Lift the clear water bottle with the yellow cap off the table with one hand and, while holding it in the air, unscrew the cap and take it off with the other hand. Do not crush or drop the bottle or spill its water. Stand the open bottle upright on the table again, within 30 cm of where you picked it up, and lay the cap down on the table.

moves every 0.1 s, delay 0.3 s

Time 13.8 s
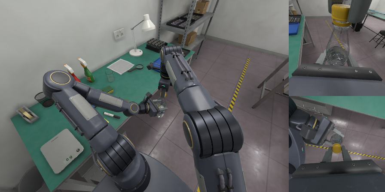C549 R527616355501600501527499596030e536557276 L532643357581541541545500411056e420574329

R500499498499448500500 L501499499500500500497
R500499498499448500500 L501499500500500500497
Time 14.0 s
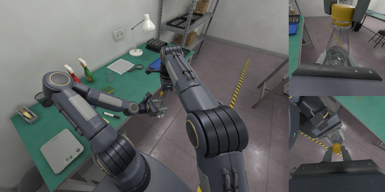C549 R527616355501600501488499599030e538557276 L532643357582541540544500410056e419575329

R500499497499448500500 L500499499500500500497
R500499497499448500500 L500499499500500500497
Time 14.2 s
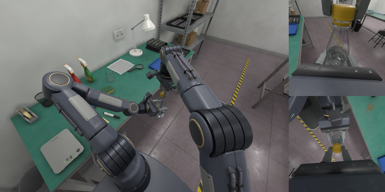C549 R527616355501600501450499587030e539557277 L532643357582541540544500410056e419575329

R501499497499448500500e505502503
R501499497499447500500
